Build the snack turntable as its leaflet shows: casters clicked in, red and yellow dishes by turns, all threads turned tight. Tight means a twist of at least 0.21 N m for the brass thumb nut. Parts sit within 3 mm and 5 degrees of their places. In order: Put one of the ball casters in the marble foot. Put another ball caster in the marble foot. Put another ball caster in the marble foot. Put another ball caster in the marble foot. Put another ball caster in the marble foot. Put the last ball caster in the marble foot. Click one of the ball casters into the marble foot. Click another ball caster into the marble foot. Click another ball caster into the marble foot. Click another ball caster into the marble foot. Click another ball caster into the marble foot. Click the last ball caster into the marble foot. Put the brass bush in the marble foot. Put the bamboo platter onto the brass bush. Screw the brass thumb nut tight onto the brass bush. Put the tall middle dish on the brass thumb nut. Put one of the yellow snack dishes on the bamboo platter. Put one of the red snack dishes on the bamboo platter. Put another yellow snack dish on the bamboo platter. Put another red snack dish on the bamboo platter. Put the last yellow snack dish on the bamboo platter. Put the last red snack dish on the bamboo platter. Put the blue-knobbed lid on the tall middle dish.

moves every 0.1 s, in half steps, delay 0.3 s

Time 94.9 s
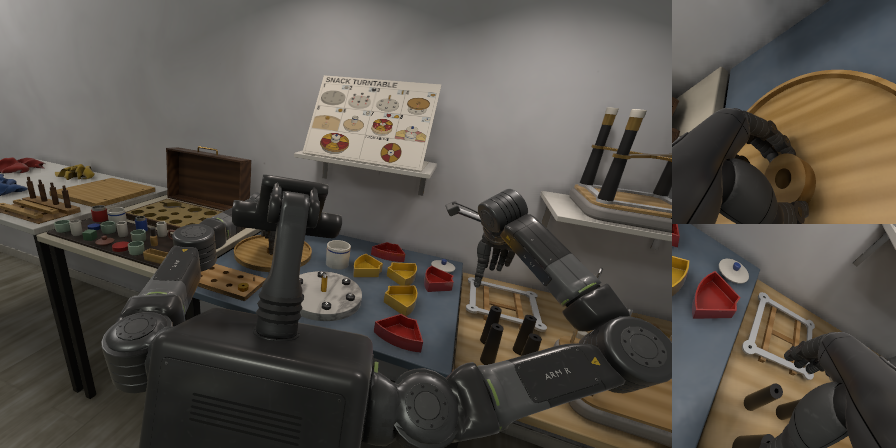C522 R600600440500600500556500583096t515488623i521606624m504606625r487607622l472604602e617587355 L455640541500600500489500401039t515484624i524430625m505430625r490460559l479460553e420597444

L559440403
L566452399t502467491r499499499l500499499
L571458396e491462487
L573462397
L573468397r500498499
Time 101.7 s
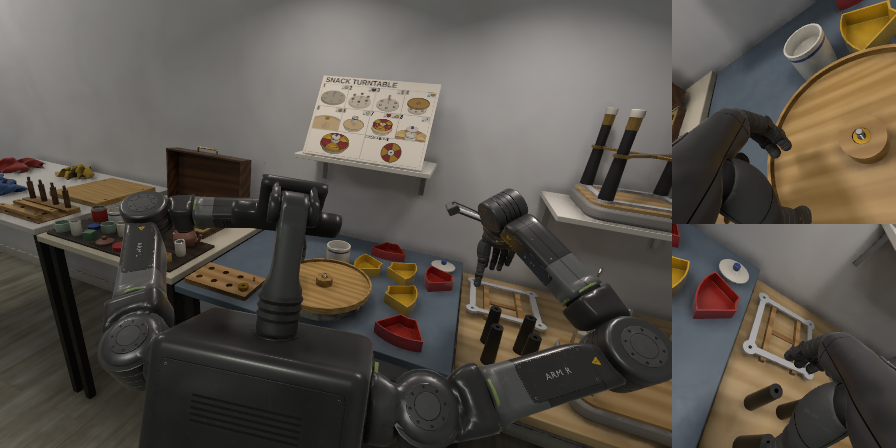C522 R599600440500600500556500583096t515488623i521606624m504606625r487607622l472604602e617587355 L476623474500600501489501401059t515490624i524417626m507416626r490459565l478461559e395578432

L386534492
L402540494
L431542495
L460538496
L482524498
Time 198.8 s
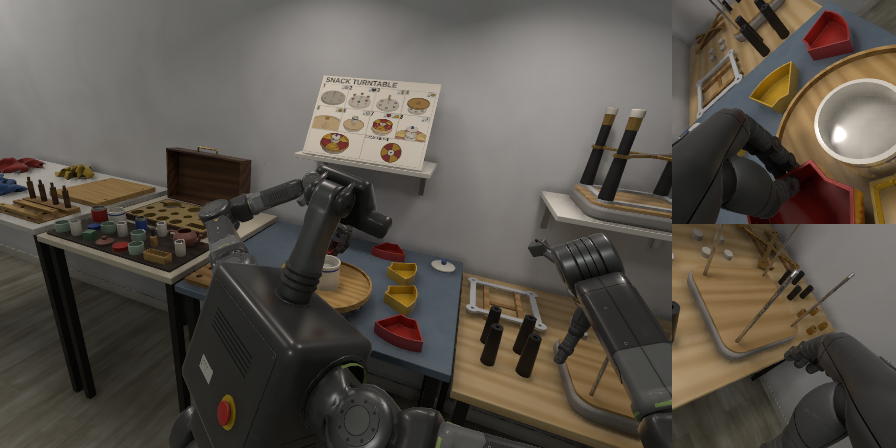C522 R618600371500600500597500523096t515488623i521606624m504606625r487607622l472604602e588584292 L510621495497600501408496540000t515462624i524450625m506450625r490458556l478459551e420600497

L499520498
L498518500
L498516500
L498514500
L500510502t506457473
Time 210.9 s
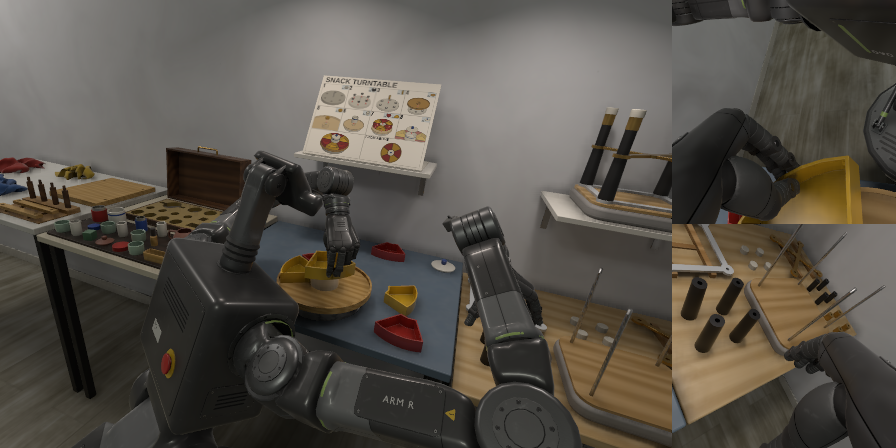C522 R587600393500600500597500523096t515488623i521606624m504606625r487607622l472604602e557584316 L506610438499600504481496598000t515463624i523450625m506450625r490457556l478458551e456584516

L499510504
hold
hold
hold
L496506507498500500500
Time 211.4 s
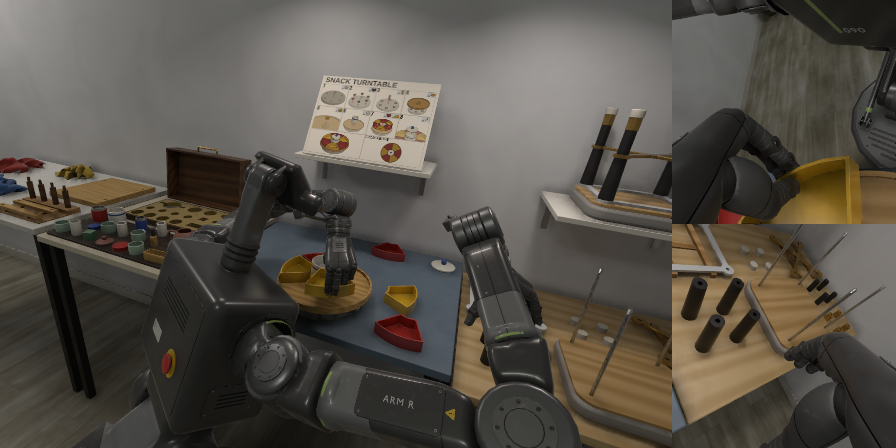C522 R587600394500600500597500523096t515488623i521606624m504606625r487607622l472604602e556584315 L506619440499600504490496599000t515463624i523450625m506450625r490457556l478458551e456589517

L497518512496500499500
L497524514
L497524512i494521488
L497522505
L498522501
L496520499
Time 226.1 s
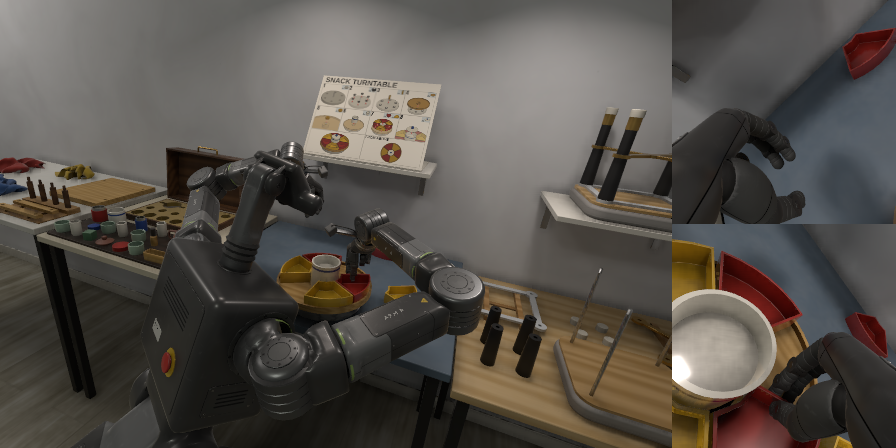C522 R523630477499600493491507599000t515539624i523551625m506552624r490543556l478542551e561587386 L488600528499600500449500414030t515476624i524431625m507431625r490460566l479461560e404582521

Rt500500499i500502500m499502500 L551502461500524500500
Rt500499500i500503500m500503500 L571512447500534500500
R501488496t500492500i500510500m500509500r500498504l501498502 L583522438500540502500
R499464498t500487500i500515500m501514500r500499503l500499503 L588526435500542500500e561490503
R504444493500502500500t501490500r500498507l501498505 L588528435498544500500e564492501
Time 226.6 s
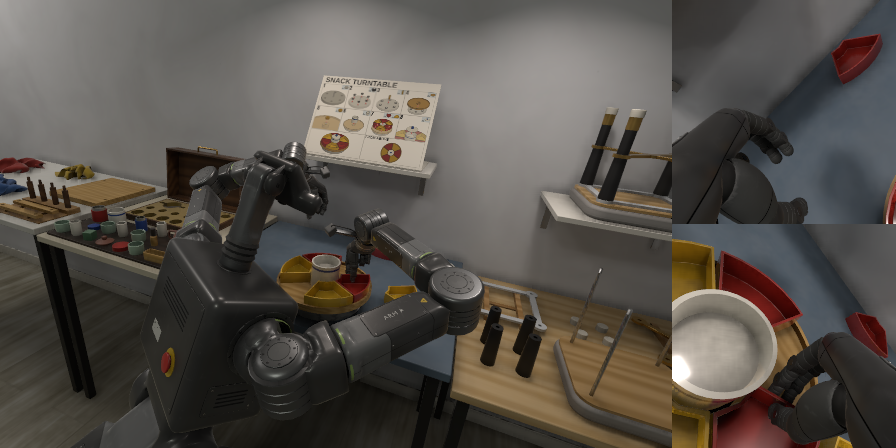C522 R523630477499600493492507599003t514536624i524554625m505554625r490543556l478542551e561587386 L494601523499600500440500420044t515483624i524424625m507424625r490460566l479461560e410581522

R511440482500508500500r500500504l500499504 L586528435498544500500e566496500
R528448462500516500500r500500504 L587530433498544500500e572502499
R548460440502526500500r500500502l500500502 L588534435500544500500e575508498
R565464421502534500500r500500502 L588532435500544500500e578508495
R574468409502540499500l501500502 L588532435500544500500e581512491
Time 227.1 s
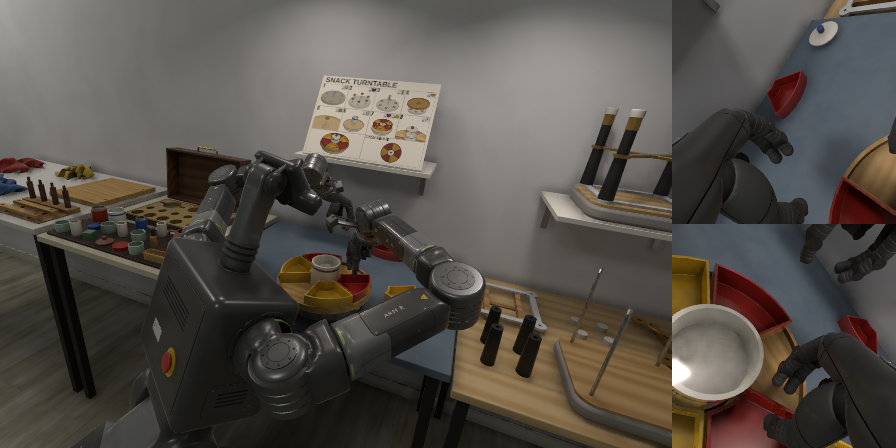C522 R524621475498600492495507600029t515525624i524569625m506568625r490541562l478540556e561582383 L515607509498600500416498445044t515483624i524424625m507424625r490460566l479461560e425579522

R575468405502542499500r500500502 L586532435500542500500e581512487
R575472405502542499500r500499501 L584536436500542500500e582516483
R577472406500540498500r500499501 L586538437500542500500
R577472404500540498500 L588536437498544500500
R575476405500540498500 L586538437500544500500
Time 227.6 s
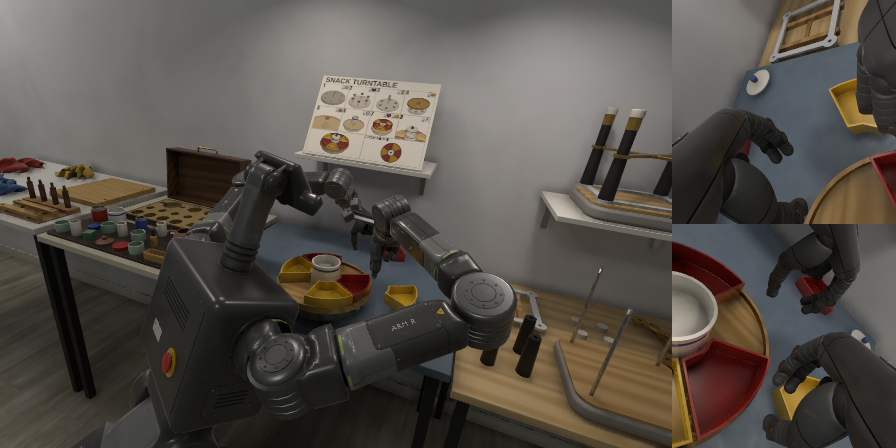C522 R540614456497600495524505597029t515524624i524569625m506569625r490541565l479540559e565579360 L536616494497600500402497478044t515483624i524424625m507424625r490460566l479461560e444581520

R575476407500542498500 L583538438500544500500
R576476408500542498500e487504419 L583538438500542498500
R575476407500540498500e482502421 L578540441500540500500
R575476405500540498500 L568538449500536500500
R575478405499540498500 L548534463500528500500
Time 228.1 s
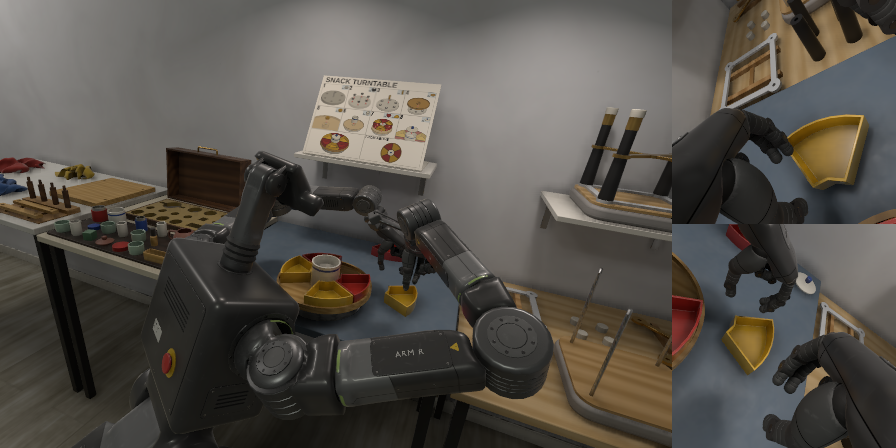C522 R558608434497600498555504584029t515524624i524569625m506569625r490541566l479540559e564580339 L557625479496600501401496514044t515483624i524424625m507424625r490460566l479461560e465588512

R577478406499542498500 L528524478500518498500
R575478407499542496500
R575480407501542496500 L500500498
R572482409500540498500
R572484411499538498500e484510465
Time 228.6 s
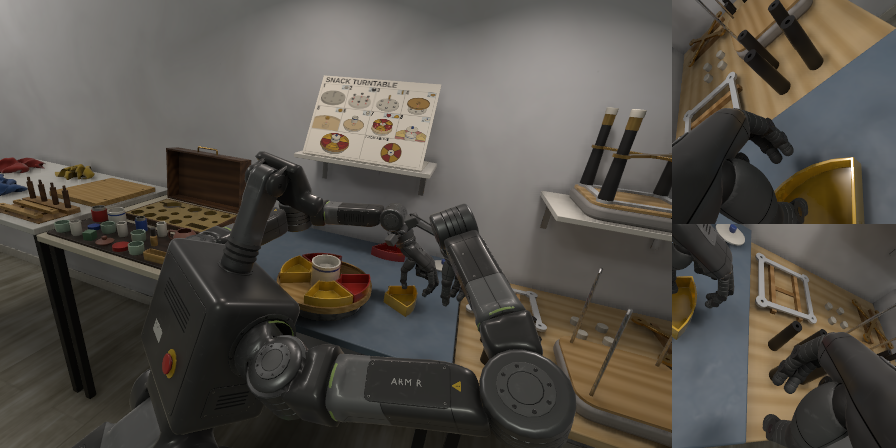C522 R577603412497600499579503561029t515524624i524569625m506569625r490541566l479540559e560583322 L570634470496600502407496537044t515483624i524424625m507424625r490460566l479461560e477595505

R568486416499536498500e485508469
R559490428499532498500e487506476
R542498447499526498500 Le502498499
R525502467499516498500
hold
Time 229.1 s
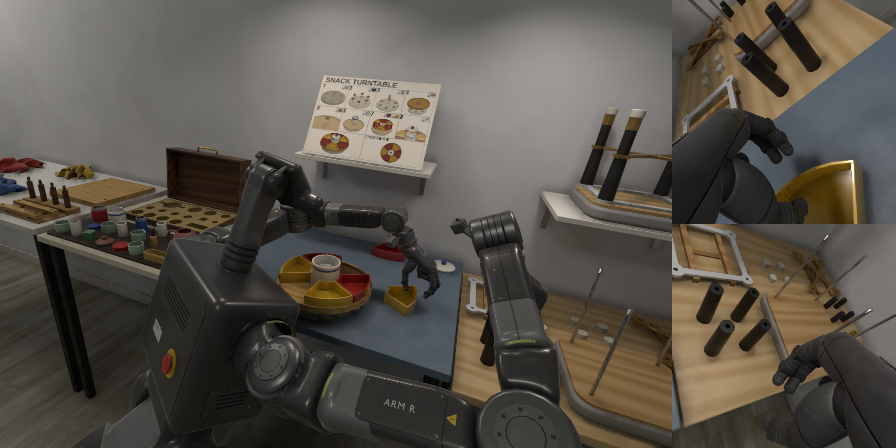C522 R595600391499600500594501533029t515524624i524569625m506569625r490541566l479540559e556586313 L570634470497600502407496537044t515483624i524424625m507424625r490460566l479461560e477595505

R501498496
hold
hold
hold
hold
R495496503
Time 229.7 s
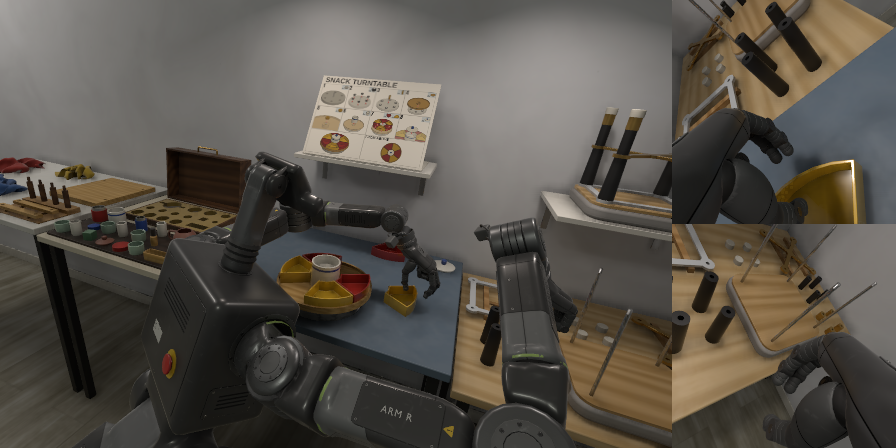C522 R600601385500600500597500524029t515524624i524569625m506569625r490541566l479540559e555587311 L570634470497600502407496537044t515483624i524424625m507424625r490460566l479461560e477594505

hold
R495496503
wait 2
L502514500498502500500t500495500i500505500m500505500
L504530499
L504542501498502501500t500495500
L500538500t500496500i500505500m500504500
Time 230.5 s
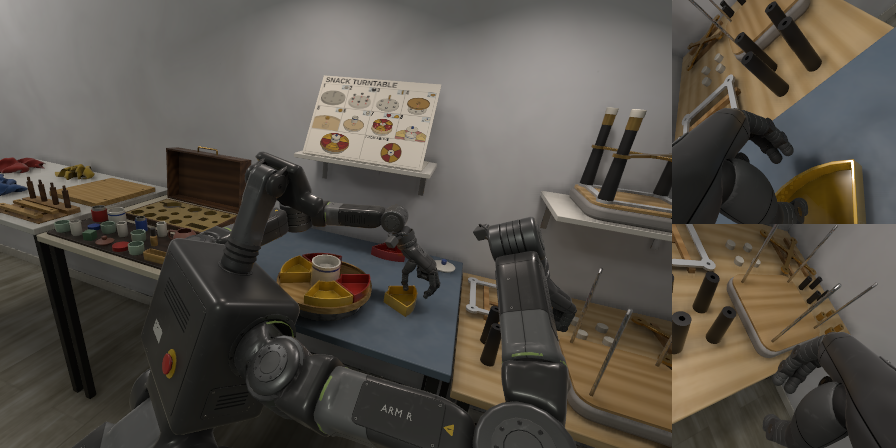C522 R600600385500600500597500524029t515524624i524569625m506569625r490541566l479540559e555587312 L570634470497600502407496537044t515483624i524424625m507424625r490460566l479461560e477594505

L498522501t500496500m500504500
L496508499i500505500m500504500
Lt500496500i500505500m500504500
Lt500496500i500505500m500504500
Lt500496500i500505500m500504500
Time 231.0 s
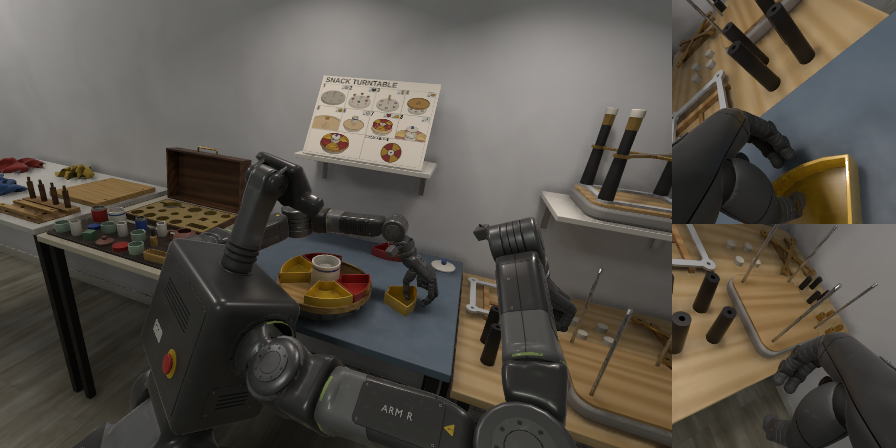C522 R600600385500600500597500524029t515524624i524569625m506569625r490541566l479540559e555587312 L571642470496600501408496538029t515476624i524432625m507432625r490460566l479461560e477599505

Lt500496500i500505500m500505500
Lt500496500i500505500m500505500
Lt500496500i500505500m500505500
Lt500496500i500505500m500505500
Lt500496500i500505500m500505500
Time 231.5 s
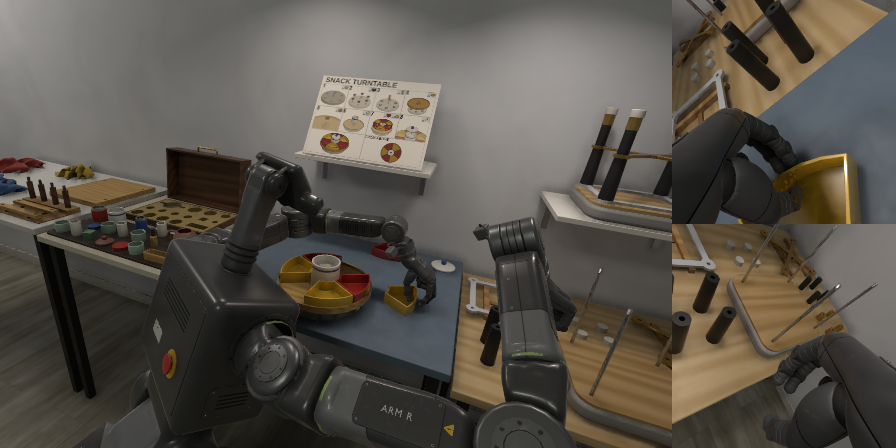C522 R600600385500600500597500524029t515524624i524569625m506569625r490541566l479540559e555587312 L571642470496600501408496538016t515470624i524439625m507438625r490460566l479461560e477599505

Lt500496500i500505500m500505500
Lt500496500i500505500m500505500
Lt500496500i500500499m500505500
Lt500492497i499505498m499503498
Lt503474488i496513494m499510493r500499498l500500498
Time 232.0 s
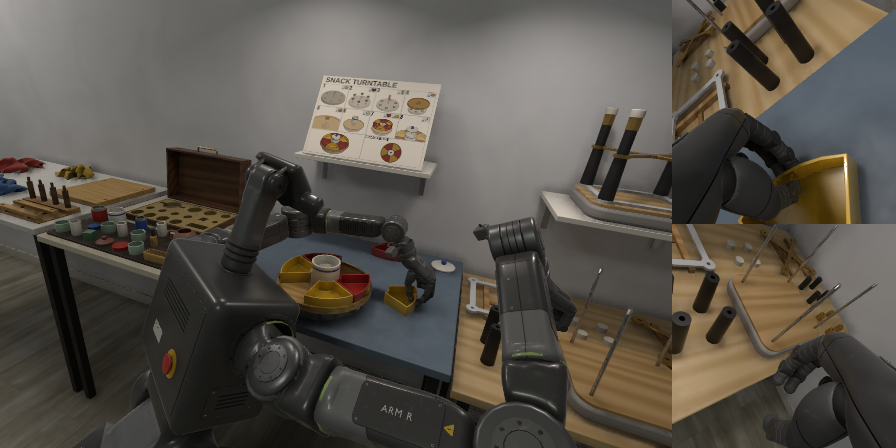C522 R600600385500600500597500524029t515524624i524569625m506569625r490541566l479540559e555587312 L571642470496600501408496538003t515464624i524446626m507446625r490460566l479461560e477599505

L498494501t505460477i495521490m498518488r500500497
L498478501500496500500t507458474i494523488m498520487l501500497
L497458503500490500500t507458474i495524487m497520487r500500497e499472496
L492438506500478498500m498520487r500500497l501499497e492456498
L485424511500468498500e487448501
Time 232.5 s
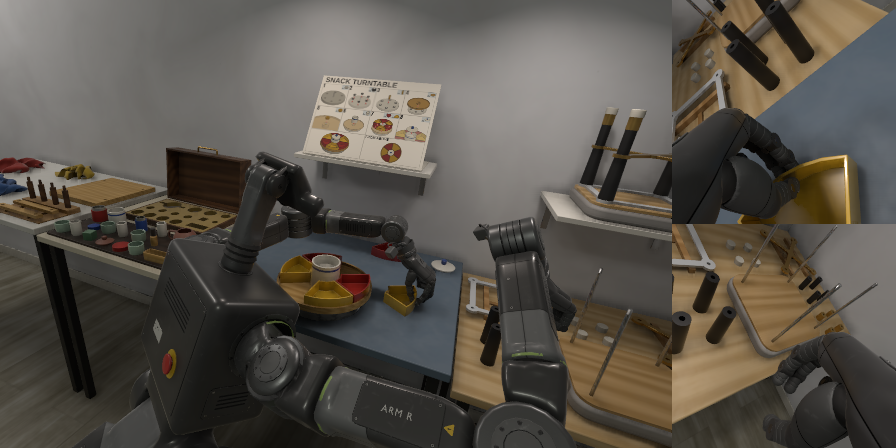C522 R600600385500600500597500524029t515524624i524569625m506569625r490541566l479540559e555587312 L571642470496600501408496538000t515461623i522448625m507448624r490460564l479461558e477598505

L473422518500462500500i494523488r500500497l500500498e478448507
L462430528500460502500l500500498e468450513
L454440536500460500500r499500497l500500498e458452519
L445450540500460500500
L438460540500460500500r500499498l500499498
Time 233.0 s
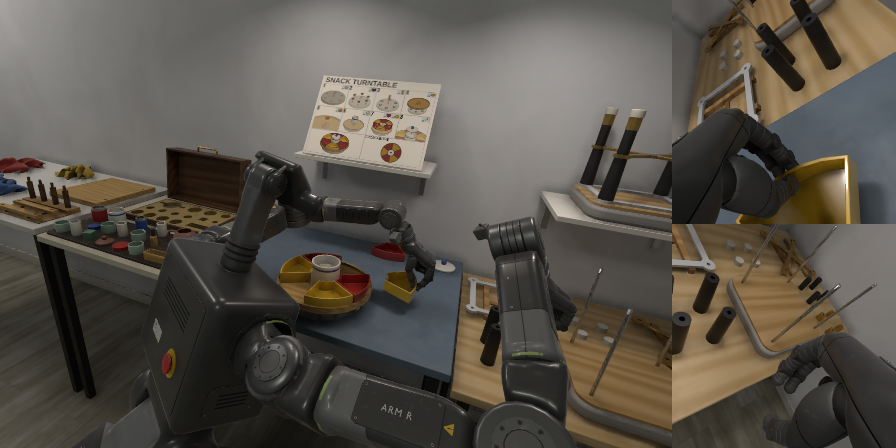C522 R600600385500600500597500524029t515524624i524569625m506569625r490541566l479540559e555587311 L568627472496600500402496517000t515461623i524449625m506448624r491460560l479461554e472587506

L434470543500460502500
L431478545500460500500
L429486546500460500500r499499499l500499499
L429492544500462502500e443484523
L429498544500462502500e446488520
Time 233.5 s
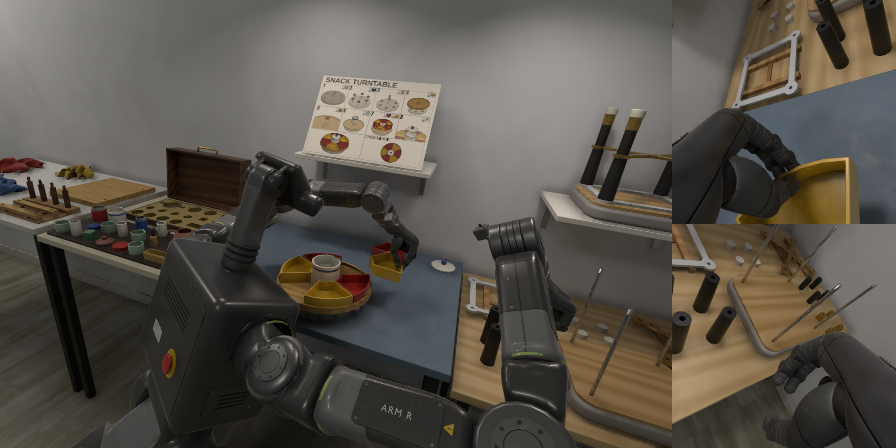C522 R600600385500600500597500524029t515524624i524569625m506569625r490541566l479540559e555587312 L555618482497600499401496484000t515461624i524449625m506448624r491459557l479459552e459579512

L430502542501462502500r500498499e446490518
L430508540502462500500e449494516
L440510533500468502500
L453510523500476502500
L472506512500486502500
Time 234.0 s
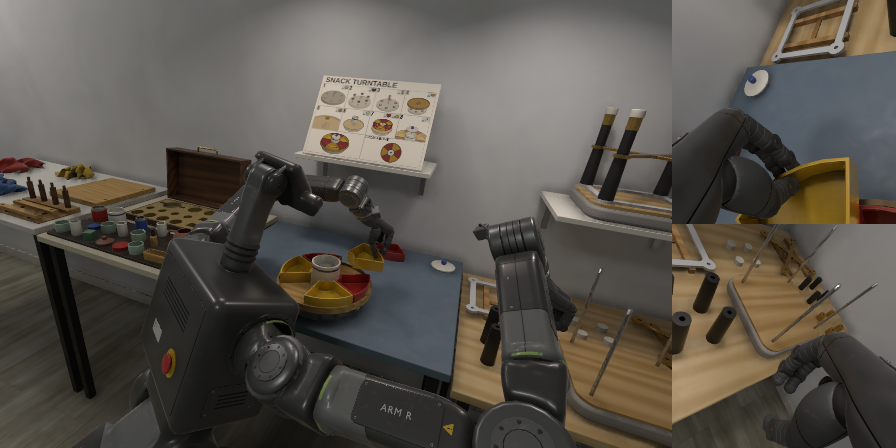C522 R600600385500600500597500524029t515524624i524569625m506569625r490541566l479540559e555587311 L539617492497600498411496454000t515461624i524449625m506448624r490458556l478459551e446577517

hold
hold
hold
L493508494498496500500
L488520489497492497500
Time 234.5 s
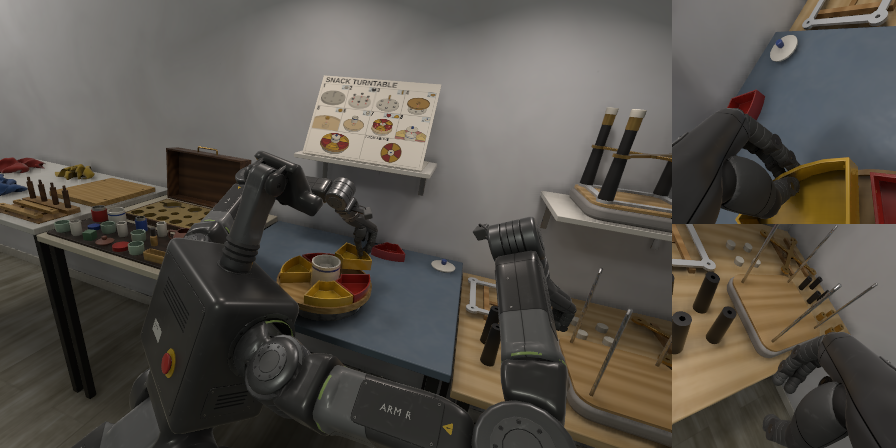C522 R600600385500600500597500524029t515524624i524569625m506569625r490541566l479540559e555587311 L531619496497600498419496441000t515461624i524449625m506448624r490457555l478459551e441577519

L486528488
L489526493
L492524498
L496522499
L498520500
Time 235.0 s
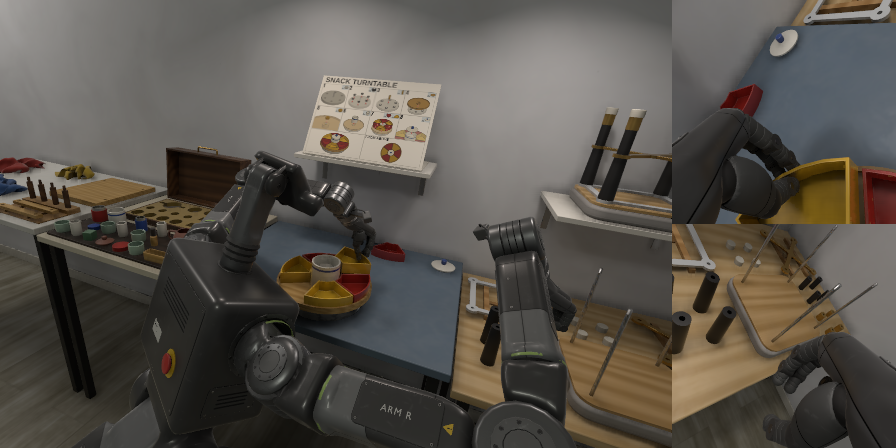C522 R600600385500600500597500524029t515524624i524569625m506569625r490541566l479540559e555587311 L530623494498600496421496439000t515461624i524449625m506448624r490457555l478459551e441579520

L500516500
L498514501
L498510501
hold
hold
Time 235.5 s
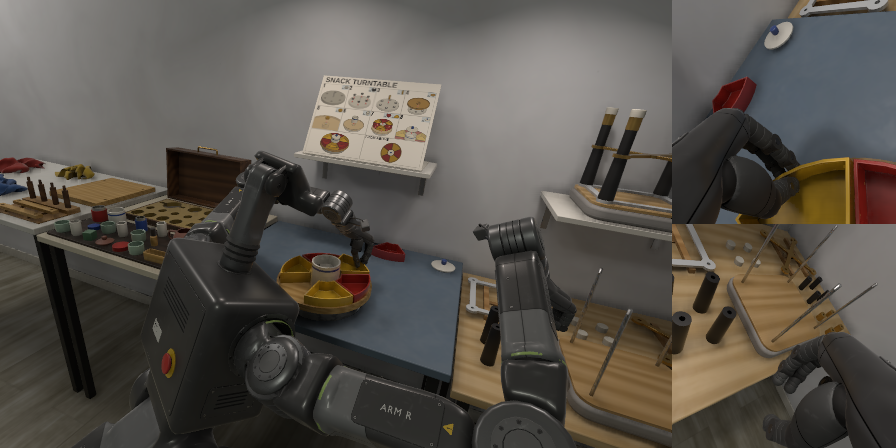C522 R600600385500600500597500524029t515524624i524569625m506569625r490541566l479540559e555587311 L530629494498600496421496439000t515461624i524449625m506448624r490457555l478459551e441581520

hold
L498500500t503476490i497512495m499510495
L498502500t500501500i500501500m500501500
Li500499500m500499500
Lt500501500i499498500m500498500
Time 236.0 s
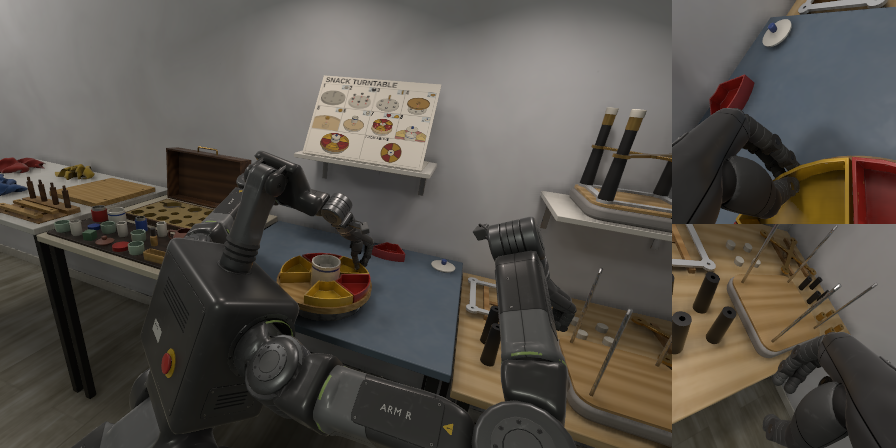C522 R600600385500600500597500524029t515524624i524569625m506569625r490541566l479540559e555587311 L530630494498600496421496439000t515461624i524449625m506448624r490457555l478459551e441582521

Lt500500499i500497499m500498499
L498496501t500501500i500497500m500497500
L498476501t500508500i501488500m500492500r500502504l500500502
L500454502t500514500i500482500m500486501r500501503l500501503e500478494
L502442507500496498500t500517500i500481500m500482501r500502507l501502506e499470489
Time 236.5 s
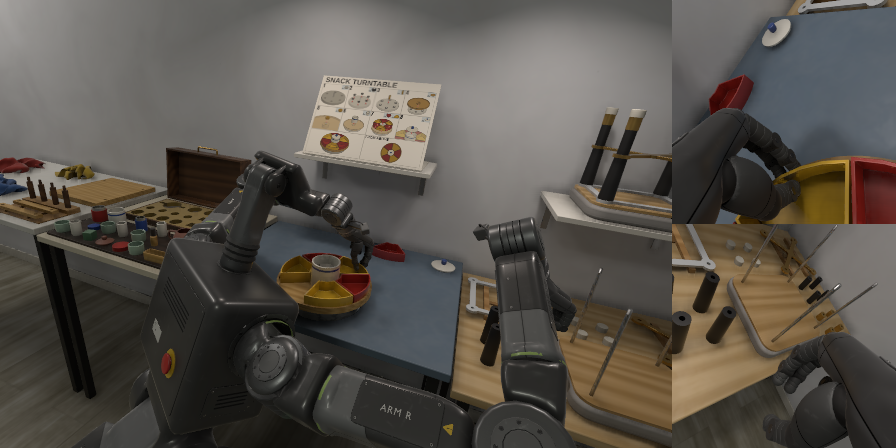C522 R600600385500600500597500524029t515524624i524569625m506569625r490541566l479540559e555587311 L530630494498600496421496439003t515465624i524447625m506445624r490457555l478459551e441582521

L508446516503492497500i499486500m500486500r500501504
L523470541505486495500i499493500l500500503
L539488565508480494500m500497500r500500502l500500502
L551506587510474492500r500500502l500500502
L556516596511470490500r500500502l501501502e539514491
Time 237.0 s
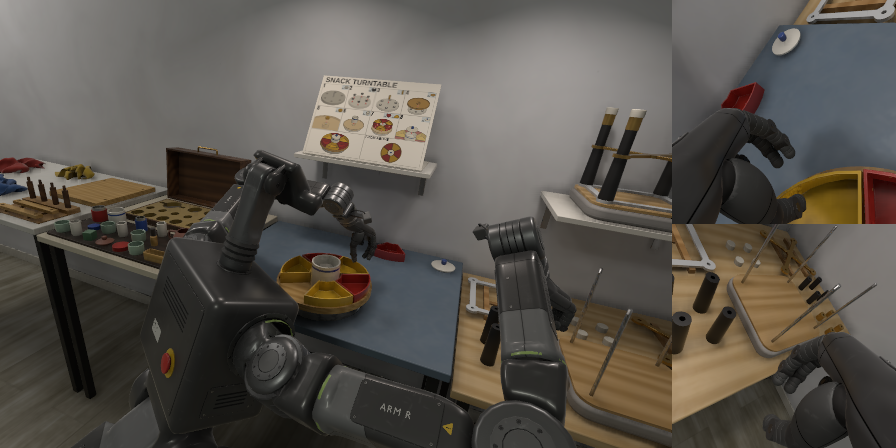C522 R599601385500600500597500524029t515524624i524569625m506569625r490541566l479540559e555587311 L531621496499600497423497436041t515482624i524425625m506426625r490459562l479461557e441577519

L560520599513468491500r500500502e546514489
L560524599513468491500r500500502e549512485
L560526597515468491500
L560528597515468491500
L556530590514470493500
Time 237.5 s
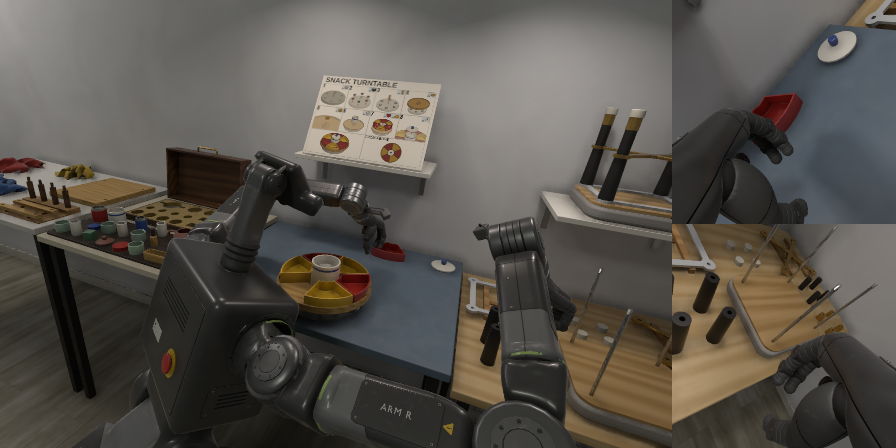C522 R600600386500600500597500524029t515524624i524569625m506569625r490541566l479540559e555587311 L544623518505600505439507421044t515483624i524423625m506424625r490459565l479461559e451580517

L550532582514474493500
L536532563512478495500
L525528541509484496500
L512516519
hold
